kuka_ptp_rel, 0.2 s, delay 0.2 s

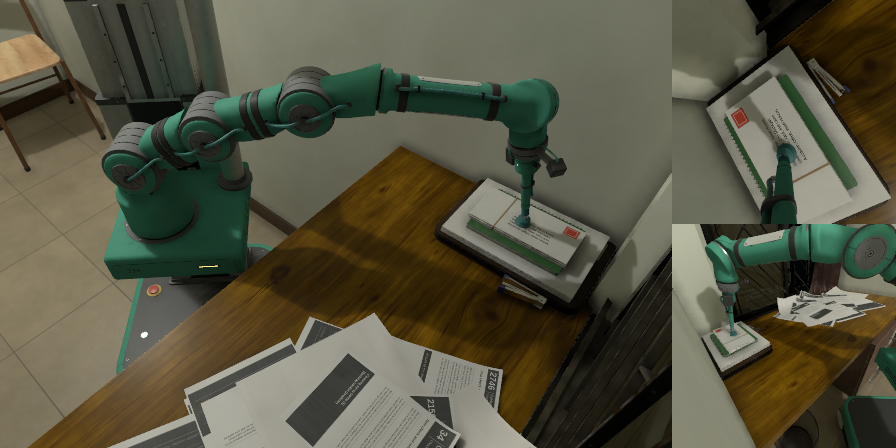R joints -80 62 -3 34 -25 86 -147, 200 815 66, 4 25 -97, 38 -90 -22, 0. Torso joints 382. Camera 873 355 833, -67 5 -74, 7 100 0

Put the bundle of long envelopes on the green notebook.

PTP_REL {A1 0.01, A2 -0.08, A3 0.03, A4 0.06, A5 0.02, A6 -0.05, A7 0.01}
GRIP(40.0)
